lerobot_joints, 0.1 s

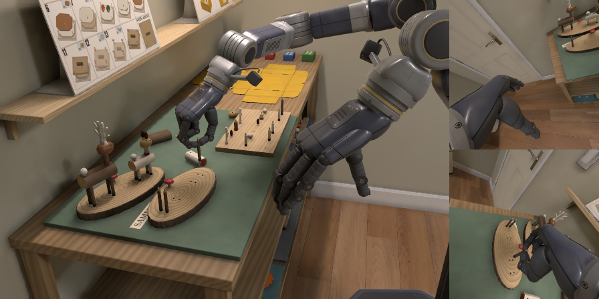R joints 21 76 -84 78 59 -54 25, 590 19 123, 6 5 -100, 80 59 7, 0, tips 18 37 105, 19 55 108, 6 46 63, -10 42 56, -22 42 51. L joints 85 57 -47 123 60 -106 19, 374 380 234, 0 0 -100, -99 -17 0, 96, tips 15 12 123, 21 -106 124, 4 -106 125, -13 -107 122, -28 -104 102. Torso joints 561. Base. Camera 475 897 565, 5 -89 -45, -100 -4 -3
{"right_j1.pos": 20.7, "right_j2.pos": 75.5, "right_j3.pos": -84.3, "right_j4.pos": 78.2, "right_j5.pos": 58.6, "right_j6.pos": -53.9, "right_j7.pos": 25.1, "right_grip.pos": 0, "right_thumb_x.pos": 17.8, "right_thumb_y.pos": 36.9, "right_thumb_z.pos": 105.4, "right_index_x.pos": 19.1, "right_index_y.pos": 54.6, "right_index_z.pos": 107.6, "right_middle_x.pos": 6.2, "right_middle_y.pos": 45.5, "right_middle_z.pos": 62.9, "right_ring_x.pos": -10.0, "right_ring_y.pos": 42.4, "right_ring_z.pos": 56.0, "right_little_x.pos": -22.0, "right_little_y.pos": 42.1, "right_little_z.pos": 50.8, "left_j1.pos": 85.1, "left_j2.pos": 57.2, "left_j3.pos": -47.5, "left_j4.pos": 123.3, "left_j5.pos": 59.7, "left_j6.pos": -106.3, "left_j7.pos": 18.6, "left_grip.pos": 100, "left_thumb_x.pos": 15.1, "left_thumb_y.pos": 12.0, "left_thumb_z.pos": 123.1, "left_index_x.pos": 21.1, "left_index_y.pos": -105.7, "left_index_z.pos": 124.2, "left_middle_x.pos": 4.0, "left_middle_y.pos": -106.2, "left_middle_z.pos": 125.3, "left_ring_x.pos": -12.5, "left_ring_y.pos": -106.9, "left_ring_z.pos": 121.6, "left_little_x.pos": -28.1, "left_little_y.pos": -104.4, "left_little_z.pos": 102.2, "t1.pos": 561.0, "forward.pos": 0.0, "left.pos": 0.0, "turn_left.pos": 0.0}

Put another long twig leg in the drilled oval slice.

{"right_j1.pos": 12.2, "right_j2.pos": 75.7, "right_j3.pos": -82.7, "right_j4.pos": 68.6, "right_j5.pos": 57.9, "right_j6.pos": -52.5, "right_j7.pos": 24.7, "right_grip.pos": 0, "right_thumb_x.pos": 18.1, "right_thumb_y.pos": 40.4, "right_thumb_z.pos": 103.8, "right_index_x.pos": 19.7, "right_index_y.pos": 50.9, "right_index_z.pos": 105.7, "right_middle_x.pos": 6.2, "right_middle_y.pos": 45.1, "right_middle_z.pos": 63.2, "right_ring_x.pos": -10.5, "right_ring_y.pos": 41.8, "right_ring_z.pos": 56.5, "right_little_x.pos": -21.5, "right_little_y.pos": 41.7, "right_little_z.pos": 50.8, "left_j1.pos": 85.1, "left_j2.pos": 57.1, "left_j3.pos": -47.5, "left_j4.pos": 123.3, "left_j5.pos": 59.7, "left_j6.pos": -106.3, "left_j7.pos": 18.6, "left_grip.pos": 100, "left_thumb_x.pos": 15.1, "left_thumb_y.pos": 12.0, "left_thumb_z.pos": 123.1, "left_index_x.pos": 21.1, "left_index_y.pos": -105.7, "left_index_z.pos": 124.2, "left_middle_x.pos": 4.0, "left_middle_y.pos": -106.2, "left_middle_z.pos": 125.3, "left_ring_x.pos": -12.5, "left_ring_y.pos": -106.9, "left_ring_z.pos": 121.6, "left_little_x.pos": -28.1, "left_little_y.pos": -104.4, "left_little_z.pos": 102.2, "t1.pos": 560.9, "forward.pos": -0.1, "left.pos": 0.2, "turn_left.pos": 0.0}
